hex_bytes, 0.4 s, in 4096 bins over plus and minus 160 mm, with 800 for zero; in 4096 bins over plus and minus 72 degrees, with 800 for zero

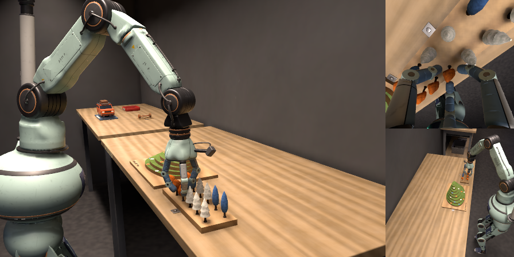R -44 354 940, 0 100 0, -77 0 -63, 36, tips 0 -26 146, 23 13 146, -22 13 146. Base. Camera 397, -1 19 98, 100 4 0

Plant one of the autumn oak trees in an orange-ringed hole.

800801808800800800CBD80082A7FA7CF7EC7F88287E97FC800800800
